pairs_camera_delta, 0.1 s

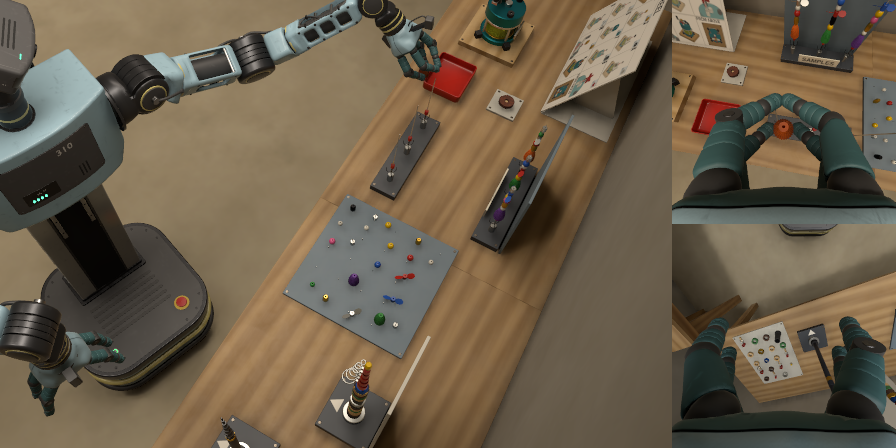R -423 247 1100, -5 46 88, 75 -57 34, 112, tips 19 -66 131, 19 66 131, -19 66 131, -19 -66 131. L 217 -363 1563, 63 56 54, -34 82 -46, 0, tips 19 4 131, 19 -9 131, -19 -18 131, -19 17 131. Base. Camera 2239, 5 -46 -88

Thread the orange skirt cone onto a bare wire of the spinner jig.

R: position x=+0 y=+0 z=+0 rotation rx=+0.1 ry=+0.0 rz=+0.0 | L: position x=+11 y=-7 z=+7 rotation rx=+0.6 ry=+0.0 rz=-0.7 thumb thumb_x=+0 thumb_y=-3 thumb_z=-2 index index_x=+0 index_y=+5 index_z=-2 middle middle_x=+0 middle_y=+5 middle_z=-2 ring ring_x=+0 ring_y=-6 ring_z=-2
